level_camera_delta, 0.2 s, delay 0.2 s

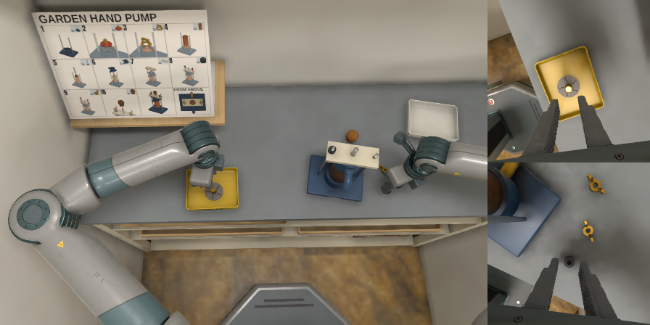R 443 1068 322, 0 100 0, 94 0 35, 34. L -95 979 319, 0 100 0, 16 0 99, 32. Base. Camera 1916, 0 94 35, 100 0 0

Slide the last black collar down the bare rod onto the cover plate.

R502508499500501500500 L500500500500500500500 B500500500
